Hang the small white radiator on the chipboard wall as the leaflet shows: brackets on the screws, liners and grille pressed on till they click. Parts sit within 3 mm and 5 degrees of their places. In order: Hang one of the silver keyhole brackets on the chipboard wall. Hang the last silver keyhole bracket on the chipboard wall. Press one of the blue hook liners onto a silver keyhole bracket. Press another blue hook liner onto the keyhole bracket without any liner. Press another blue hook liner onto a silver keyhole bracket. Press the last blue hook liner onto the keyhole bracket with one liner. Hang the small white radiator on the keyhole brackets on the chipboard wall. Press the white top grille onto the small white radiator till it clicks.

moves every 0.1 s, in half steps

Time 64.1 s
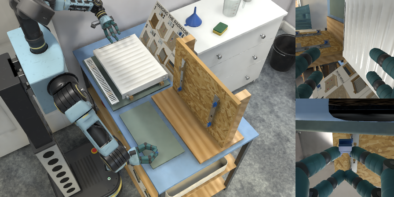C553 R501836420596498528472500596011t519487631i519514631m481505630r481494630e463766379 L446798583551544426475590536064t519540631i519460631m481460631r481540631e362740582

R500508500
R500516500
R499522499
R499522499
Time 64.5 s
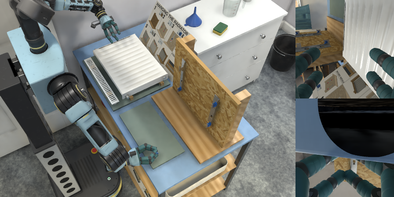C553 R501839420596498528472500596011t519487631i519514631m481505630r481494630e462768381 L446798583551544426475590536064t519540631i519460631m481460631r481540631e362740582

R499522499
R499520499500502500500
R499514499
Rt500507497i500489496m500491495r500510495
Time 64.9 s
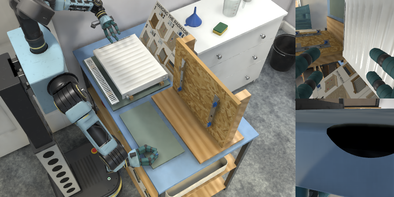C553 R501842420596498528472500596011t519487631i519514631m481505630r481494630e460771383 L446798583552544426475590536064t519540631i519460631m481460631r481540631e362740582

Rt500502499i500496499m500497499r500503499
Rt500499500i500501500m500501500r500499500
Rt500497500i500503500m500503500r500497500
Rt500495500i500505500m500505500r500495500
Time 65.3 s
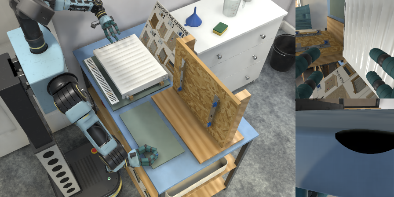C553 R501842420596498528472500596015t518485631i519517631m481508630r481492631e460771383 L446798583551544426475590536064t519540631i519460631m481460631r481540631e362740582

Rt500492500i500508500m500512500r500488500
Rt500495500i500505500
Rt500498500i500501500
hold
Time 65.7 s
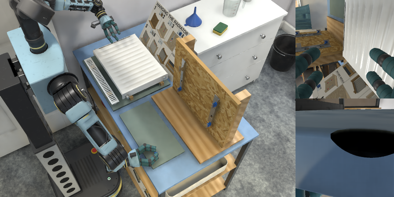C553 R501842420596498527473500596026t518479631i519522631m481518631r481481631e460771383 L446798583552544426475590536064t519540631i519460631m481460631r481540631e362740582

Rm500502500
Rr500499500
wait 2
R496476499503502503500
R490454496505506510500m500501500r500499500e522462469
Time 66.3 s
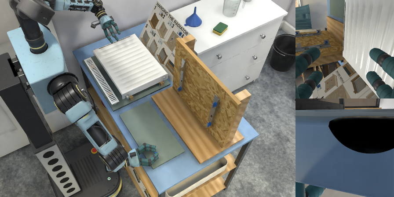C553 R501840420596499527473499596024t518480631i519520631m481520631r481480631e460770382 L446798583551544426475590536064t519540631i519460631m481460631r481540631e362740582

R480444493514518523500e526448456
R468450490520528537500t500499500i500501500
R463460488528538547500
R461466489530542551500m500501500
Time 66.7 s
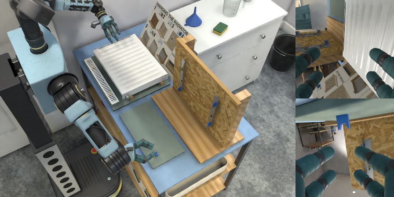C553 R496833418598518511492484598026t518479631i519521631m481520631r481479631e464761374 L446798583551544426475590536064t519540631i519460631m481460631r481540631e362740582

R467472492533544553500
R471478496531544555500
R480482498531544555500
R489486501531544555500
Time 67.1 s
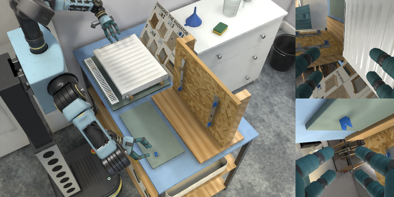C553 R492830417587549493525469592026t518479631i519521631m481521631r481479631e465753368 L446798583551544426475590536064t519540631i519460631m481460631r481540631e362740582

R495490503531544555500
R500494506531544555500
R508500509530544556500
R515504511530544556500
